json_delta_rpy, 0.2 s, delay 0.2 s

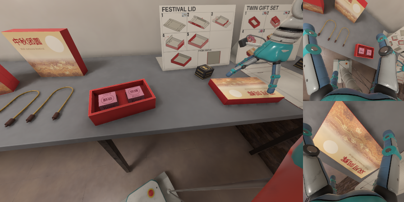R 258 -541 75, 0 1 -100, -43 -90 -1, 126, tips 0 -98 105, 84 0 117, 0 95 110, -83 0 118. L 400 198 379, 51 -31 -80, 63 -50 59, 126, tips 0 72 123, 96 0 108, 0 -73 123, -95 0 110. Base. Head -29 46. Camera 147 -39 292, 61 -33 -72, -48 -88 0

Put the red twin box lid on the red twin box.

{"right": {"position": {"x": -0.4, "y": -0.2, "z": -3.1}, "middle": {"middle_x": 0.0, "middle_y": 1.4, "middle_z": -1.6}}}
